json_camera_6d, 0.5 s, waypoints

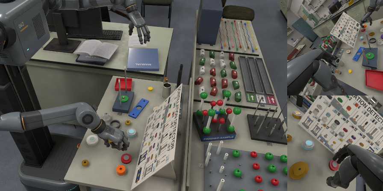R -124 224 1093, -2 75 66, 99 9 -7, 53, tips 17 12 123, 27 82 124, 6 82 124, -13 40 67. L -38 -325 1362, -1 75 66, -63 -52 58, 96, tips 17 13 122, 29 -106 123, 6 -107 125, -18 -107 121. Base. Camera 958, 2 -75 -66
{"right": {"position": [-0.124, 0.224, 1.093], "rotation": [0.114, -0.654, 0.748, 0.993, 0.092, -0.071], "gripper": 0.053, "thumb": [0.017, 0.012, 0.123], "index": [0.027, 0.082, 0.124], "middle": [0.006, 0.082, 0.124], "ring": [-0.013, 0.040, 0.067]}, "left": {"position": [-0.038, -0.325, 1.362], "rotation": [-0.777, 0.410, -0.478, -0.630, -0.516, 0.581], "gripper": 0.096, "thumb": [0.017, 0.013, 0.122], "index": [0.029, -0.106, 0.123], "middle": [0.006, -0.107, 0.125], "ring": [-0.018, -0.107, 0.121]}, "base": [0.000, 0.000, 0.000]}

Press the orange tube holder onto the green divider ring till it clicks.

{"right": {"position": [-0.096, 0.299, 1.044], "rotation": [0.179, -0.645, 0.743, 0.984, 0.132, -0.122], "gripper": 0.053, "thumb": [0.017, 0.012, 0.123], "index": [0.027, 0.082, 0.124], "middle": [0.006, 0.081, 0.124], "ring": [-0.013, 0.040, 0.067]}, "left": {"position": [-0.038, -0.324, 1.362], "rotation": [-0.777, 0.410, -0.478, -0.630, -0.516, 0.581], "gripper": 0.096, "thumb": [0.017, 0.013, 0.122], "index": [0.029, -0.106, 0.123], "middle": [0.006, -0.107, 0.125], "ring": [-0.018, -0.107, 0.121]}, "base": [0.000, 0.000, 0.000]}
